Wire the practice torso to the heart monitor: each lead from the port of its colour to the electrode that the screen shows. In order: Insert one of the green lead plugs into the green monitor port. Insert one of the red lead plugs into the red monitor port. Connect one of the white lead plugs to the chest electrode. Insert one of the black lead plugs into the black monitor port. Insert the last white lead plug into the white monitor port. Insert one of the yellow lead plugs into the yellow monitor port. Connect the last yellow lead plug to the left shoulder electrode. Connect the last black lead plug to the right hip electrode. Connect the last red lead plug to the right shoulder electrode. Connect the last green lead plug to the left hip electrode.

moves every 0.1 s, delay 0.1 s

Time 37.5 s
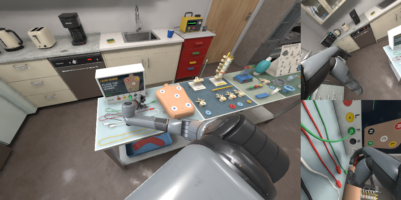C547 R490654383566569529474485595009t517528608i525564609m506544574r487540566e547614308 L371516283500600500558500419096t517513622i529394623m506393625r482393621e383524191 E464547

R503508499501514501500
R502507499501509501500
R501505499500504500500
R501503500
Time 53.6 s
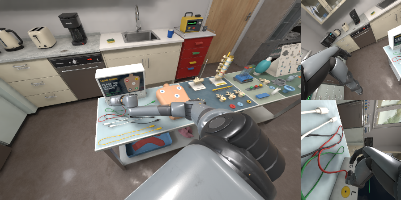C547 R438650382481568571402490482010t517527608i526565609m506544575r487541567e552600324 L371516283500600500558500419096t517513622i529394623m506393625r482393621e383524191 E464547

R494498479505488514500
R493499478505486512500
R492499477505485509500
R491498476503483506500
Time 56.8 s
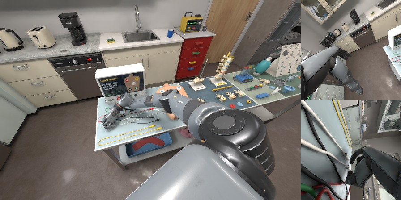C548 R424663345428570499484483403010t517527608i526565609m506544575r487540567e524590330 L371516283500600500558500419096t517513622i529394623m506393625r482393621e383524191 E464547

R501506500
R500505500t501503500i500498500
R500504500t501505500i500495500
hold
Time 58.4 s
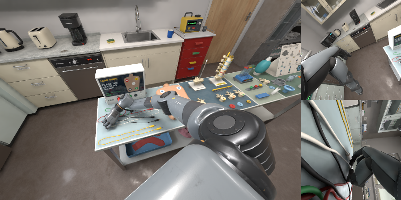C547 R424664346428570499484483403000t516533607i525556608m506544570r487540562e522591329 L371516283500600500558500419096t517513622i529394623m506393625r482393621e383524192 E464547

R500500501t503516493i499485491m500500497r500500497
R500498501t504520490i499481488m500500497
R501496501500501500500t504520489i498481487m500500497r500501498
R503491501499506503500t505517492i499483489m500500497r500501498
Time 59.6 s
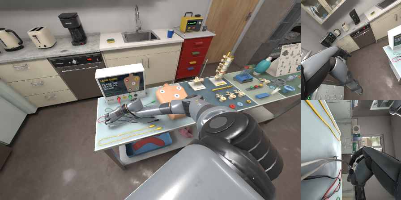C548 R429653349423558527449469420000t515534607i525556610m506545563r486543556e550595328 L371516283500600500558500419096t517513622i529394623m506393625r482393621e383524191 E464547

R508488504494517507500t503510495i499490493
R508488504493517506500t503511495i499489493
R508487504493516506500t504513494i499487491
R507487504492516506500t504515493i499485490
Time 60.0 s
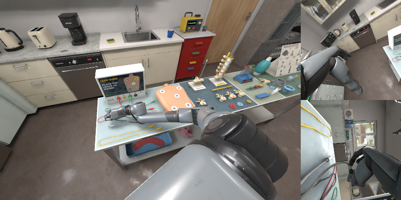C548 R433647352427555540434457438000t515534607i525556610m506545563r486543556e560602319 L371516283500600500558500419096t517513622i529394623m506393625r482393621e383524191 E464547

R507488504492516506500t505517491i499483488
R508488504491516506500t504515493i499485490
R510488504491516505500t504513494i499487491
R513490506490516505500t504515493i499485490
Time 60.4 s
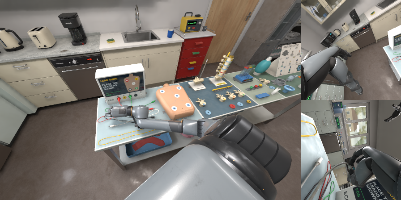C548 R437642354433555550426444461000t515534608i525556610m506545563r486543556e565611307 L371516283500600500558500419096t517513622i529394623m506393625r482393621e383524191 E464547

R516491507490516505500t505517491i499483488
R522493509489515505500t504516492i499484489
R527495511489515505500t505517491i499483488
R530497513489514505500t504513493i499487491
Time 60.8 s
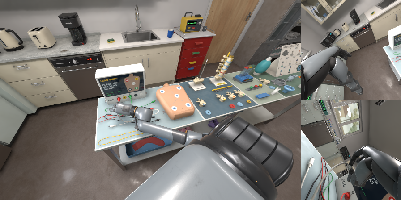C547 R445639357441559555425435488000t515534607i525556610m506545563r486543556e567618292 L371516283500600500558500419096t517513622i529394623m506393625r482393621e383524191 E464547

R532498513489514505500t504513494
R532498513488514504500t503510495i499490493
R533499513487514504500
R533498514488514505500t503512494i499488492
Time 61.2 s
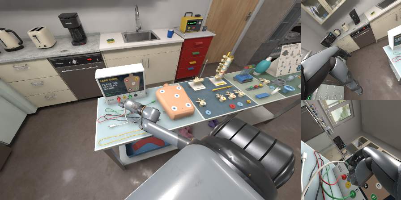C547 R459638363448565556430431515000t515534607i525556610m506545563r486543556e569620279 L371516283500600500558500419096t517513622i529394623m506393625r482393621e383524191 E464547

R533498514488514505500t503511495i499489493
R532498513487513505500
R532498513487512504500t503510495
R533498514487513504500t503510496i499490494
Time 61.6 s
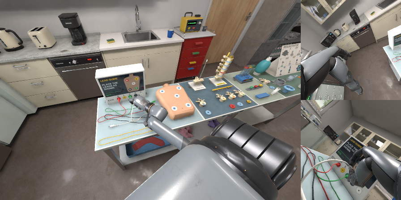C547 R474637369453571552441431542000t515534607i525556610m506545563r486543556e570621269 L371516283500600500558500419096t517513622i529394623m506393625r482393621e383524191 E464547

R533498514487513505500
R534498513486512505500
R534497513486511505500
R535498514486512506500
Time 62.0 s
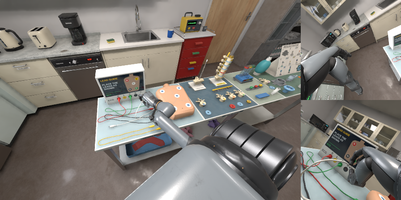C547 R488637374457578545455438565000t515534608i525556610m506545563r486543556e571621265 L371516283500600500558500419096t517513622i529394623m506393625r482393621e383524191 E464547

R536499515486512506500
R535498515486511506500
R536497515486511506500
R536498514487510506500
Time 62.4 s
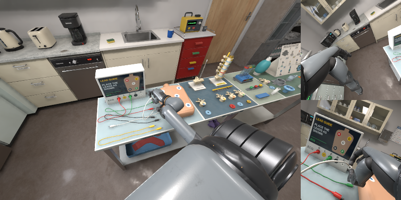C547 R503636380456582535473450583000t515534608i525556610m506545563r486543556e573619265 L371516283500600500558500419096t517513622i529394623m506393625r482393621e383524191 E464547

R537498514487510507500
R537498515486510507500
R536498515487509507500
R536498515488508508500
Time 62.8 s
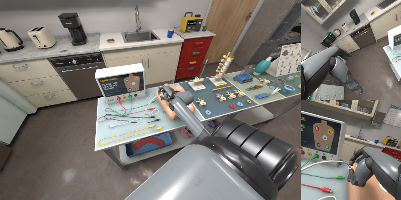C547 R519635386451584525491467594000t515534608i525556610m506545563r486543556e578617268 L371516283500600500558500419096t517513622i529394623m506393625r482393621e383524191 E464547

R537498515488508508500
R538498515487508508500
R537497514488507508500
R536498514488507509500
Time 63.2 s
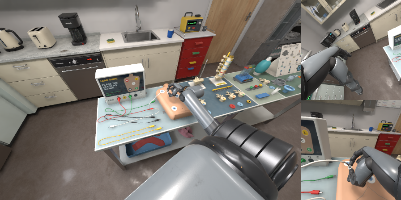C547 R535634392443581516505484599000t515534608i525556610m506545563r486543556e584613273 L371516283500600500558500419096t517513622i529394623m506393625r482393621e383524191 E464547

R534500514488507509500
R529503512489506509500
R525507510489506509500
R519510507489505509500
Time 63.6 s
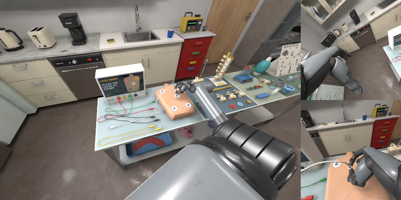C548 R548635397433574508515503599000t515534608i525556610m506545563r486543556e588609279 L371516283500600500558500419096t517513622i529394623m506393625r482393621e383524191 E464547

R513511505490505509500
R507510503494503505500
R504507501
R501504500
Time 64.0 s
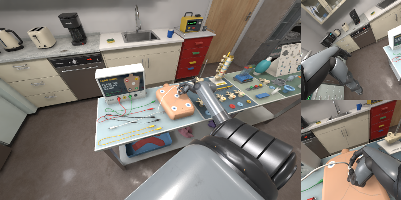C548 R552639399426567504520517597000t515534608i525556610m506545563r486543556e588608282 L371516283500600500558500419096t517513622i529394623m506393625r482393621e383524191 E464547

hold
R500501500
R500501500500499500500
hold
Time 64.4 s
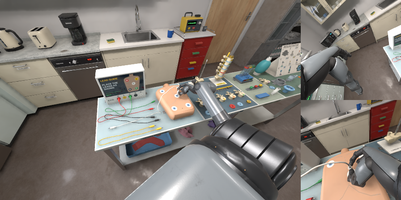C547 R553640399426568504520516597000t515534608i525556610m506545563r486543556e588608283 L371516283500600500558500419096t517513622i529394623m506393625r482393621e383524191 E464547

hold
hold
hold
hold
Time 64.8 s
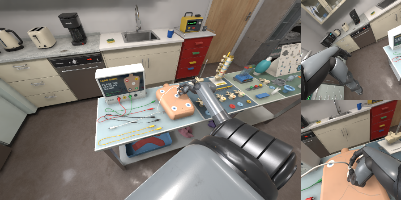C548 R553640399426568503519516597000t515534608i525556610m506545563r486543556e588608283 L371516283500600500558500419096t517513622i529394623m506393625r482393621e383524191 E464547

hold
hold
hold
hold
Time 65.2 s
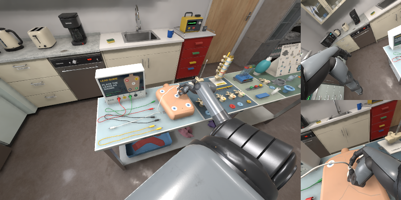C548 R553640399426568503519516597000t515534608i525556610m506545563r486543556e588608283 L371516283500600500558500419096t517513622i529394623m506393625r482393621e383524191 E464547

R499500499499500500500
R499501498498500500500
R499501497497500500500
R499501498
R499503499
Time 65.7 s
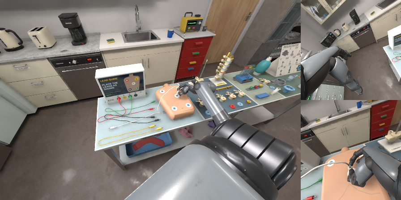C548 R552640398426568501519519596000t515534608i525556610m506545563r486543556e588608283 L371516283500600500558500419096t517513622i529394623m506393625r482393621e383524191 E464547

R500505499
R500506500
R500505500
R500505500t503510495
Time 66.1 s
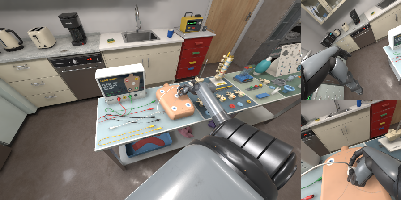C547 R552642398426568501519519596000t515534608i525556610m506545563r486543556e587608283 L371516283500600500558500419096t517513622i529394623m506393625r482393621e383524191 E464547

R500505499t503512494i499488492
Rt503515492i499486490
Rt504517492i499484489
Rt504518490i498482487
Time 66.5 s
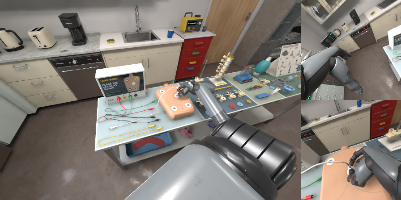C547 R552642398426568501519519596000t515534607i525556610m506545563r486543556e587608283 L371516283500600500558500419096t517513622i529394623m506393625r482393621e383524191 E464547

Rt505520489i499480486
Rt505521488i499480485
hold
hold
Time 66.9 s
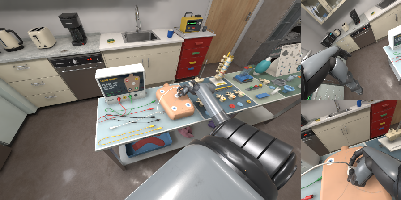C547 R552642398426568501519519596000t515534607i525556610m506545563r486543556e587608283 L371516283500600500558500419096t517513622i529394623m506393625r482393621e383524191 E464547

hold
hold
R500506500499500499500t505523487i498478483
R500509500499500498500t506523486i498478482
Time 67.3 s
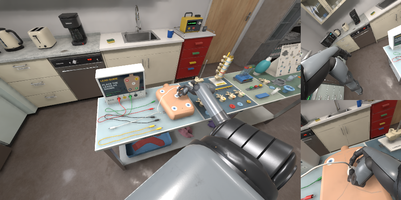C547 R552642398426568501519519596000t515534607i525556610m506545563r486543556e587608283 L371516283500600500558500419096t517513622i529394623m506393625r482393621e383524191 E464547

R500509501499500498500
R501510500499500497500t508524485
R501512499499500496500
R501513499499500496500
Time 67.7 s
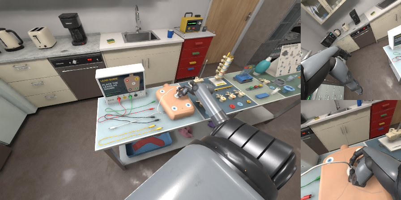C547 R552644399428570501519519596000t513534607i525556609m506545563r486543556e587608284 L371516283500600500558500419096t517513622i529394623m506393625r482393621e383524192 E464547

R501514500499500497500
R502512500
R502512499
R502513500
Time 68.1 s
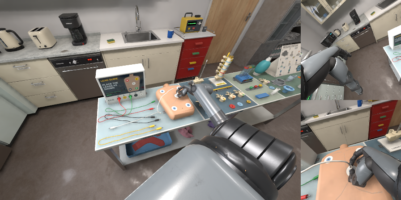C547 R552645399431572501520517596000t513534607i525556609m506545563r486543556e587609284 L371516283500600500558500419096t517513622i529394623m506393625r482393621e384524192 E464547

hold
hold
hold
R501504501
R501504500
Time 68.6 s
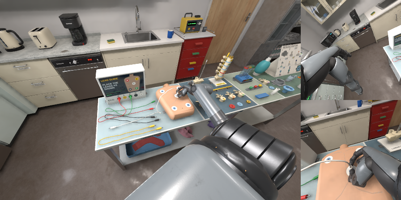C547 R552645399431572501520517596000t513534607i525556609m506545563r486543556e587608285 L371516283500600500558500419096t517513622i529394623m506393625r482393621e384524192 E464547

R501501500
R501497500t506519490i499483488
R501496500t502506497i499493496
R501494500t500499500i500500499
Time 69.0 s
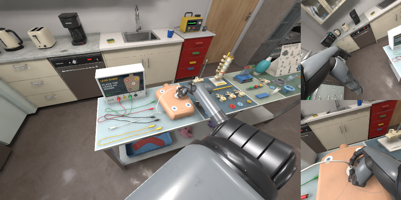C548 R552645398431573500520519596000t513535607i525556610m506545563r486543556e587608284 L371516283500600500558500419096t517513622i529394623m506393625r482393621e383524191 E464547

R503493500t500498500i500501500
R505490500501500500500t501497500i500502500
R504483497506500499500t500497500i500503500
R500472495512500499500t502494500i501508500m500499504r500498504
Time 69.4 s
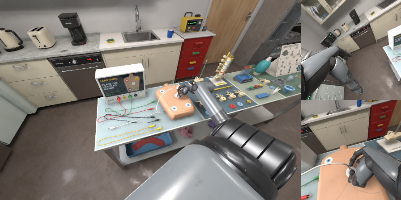C547 R553642398431573501520518596001t513533608i525556609m506545563r486543556e588608283 L371516283500600500558500419096t517513622i529394623m506393625r482393621e383524191 E464547

R495460493514500496500t503497500m500498507r500497506
R490453492514499493500t503499500m500499508r500498507
R486453490513498491500t502500500m500500506r500499506
R482460487511497489500t502500500m500501505r500500504
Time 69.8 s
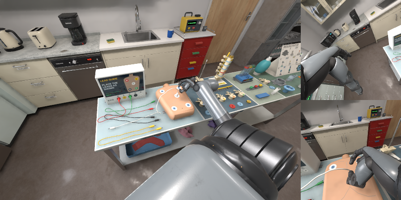C547 R551626396436575515520498598008t515529607i525564609m506543570r487540562e590608277 L371516283500600500558500419096t517513622i529394623m506393625r482393621e383524191 E464547

R474476481510496488500m500500503
R465491474509495487500r500500501
R459501470507494486500r500500501
R457505468506493485500
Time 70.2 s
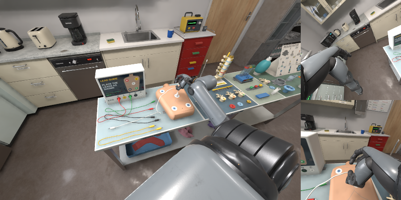C548 R541615388449583524513480597009t517528607i526564609m506544574r487540566e589609271 L371516283500600500558500419096t517513622i529394623m506393625r482393621e383524191 E464547

R458506469505492484500
R460506471504491483500
R461506472503492483500
R463506473502493483500e498501511
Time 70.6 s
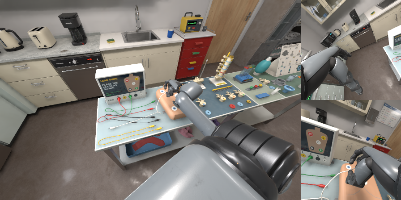C547 R524618375468591526496471596009t517529607i526564609m506544575r487540567e587611267 L371516283500600500558500419096t517513622i529394623m506393625r482393621e383524191 E464547

R466508475502493483500
R471511478502494482500
R478516484502496482500
R485521490501498482500
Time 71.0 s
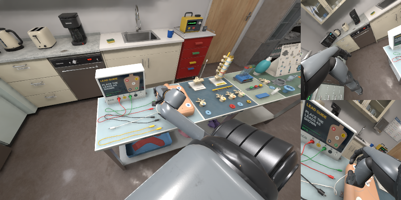C547 R510621364490596528479471593009t517529607i526564609m506544575r487540567e585612273 L371516283500600500558500419096t517513622i529394623m506393625r482393621e383524191 E464547

R490526494501500482500
R494528497501503482500
R496529498501506482500
R497528498501508483500e481507515
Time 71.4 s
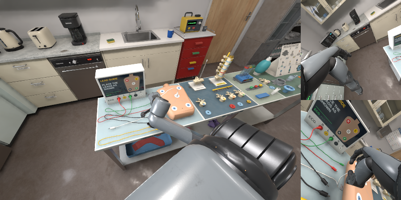C548 R506632361517594530473475593009t517529607i526564609m506544575r487540567e580614279 L371516283500600500558500419096t517513622i529394623m506393625r482393621e383524191 E464547

R497527498501510484500
R497525499501511485500
R497523498500512486500
R497522498500513487500
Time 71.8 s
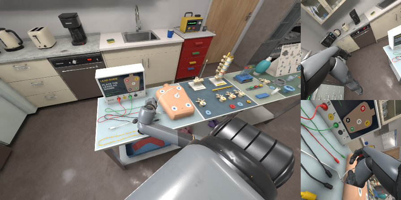C547 R506643360543586527481479596009t517529607i526564609m506544575r487540567e570618285 L371516283500600500558500419096t517513622i529394623m506393625r482393621e383524191 E464547

R497522499499514487500
R497521499499515488500
R497520499499515489500
R498517499499514490500e464506499
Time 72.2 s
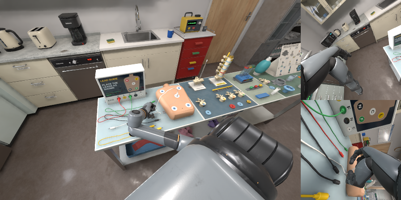C547 R505653359565575514500482598009t517529607i526564609m506544575r487540567e553622289 L371516283499600500558500419096t517513622i529394623m506393625r482393621e383524191 E464547

R498514499498509493500e472505493
R499510499499503497500e485503492
R501506500e495502493
R501503500500500500500e497502494
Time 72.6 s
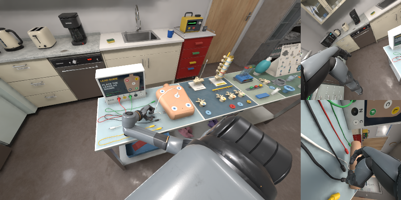C548 R505658359572569505509483598009t517529607i526564609m506544575r487540567e545624287 L371516283500600500558500419096t517513622i529394623m506393625r482393621e384524191 E464547

Re498502497
hold
hold
hold
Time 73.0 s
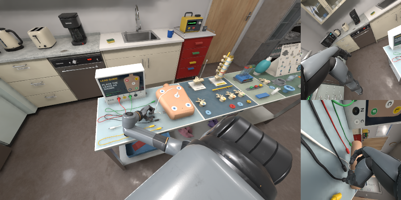C548 R505659359572569505509483598009t517529607i526564609m506544575r487540567e544624286 L371516283500600500558500419096t517513622i529394623m506393625r482393621e383524191 E464547

hold
R500503500
R500506500501499501500
R499507500
R499507500
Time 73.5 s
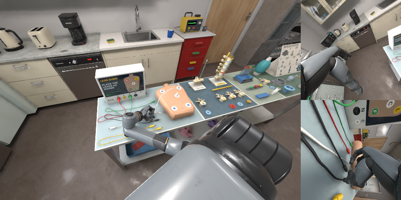C547 R505660359572569506509483598009t517529607i526564609m506544575r487540567e544624285 L371516283500600500558500419096t517513622i529394623m506393625r482393621e383524191 E464547

R499506500
R500505500
R500504500
R500503500t500502500i500496499
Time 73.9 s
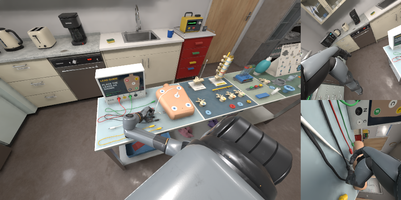C547 R505663359572569506509482598009t517529607i526564609m506544575r487540567e544624285 L371516283500600500558500419096t517513622i529394623m506393625r482393621e383524191 E464547

Rt500504500i499494499
Rt500504500
Ri500495500
Ri500495500
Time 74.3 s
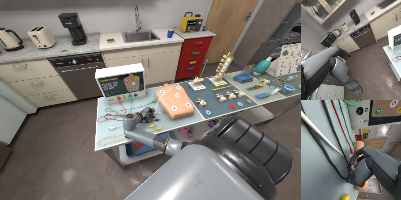C547 R505663359572569506509482598003t517532608i525559609m506544575r487540567e544624285 L371516283500600500558500419096t517513622i529394623m506393625r482393621e383524191 E464547

Rt500502500i500495500
R500501500t500500499i500498499
Rt501505498i500495497m500500498r500500498
R501502500t501510496i499491495m500500497r500500497
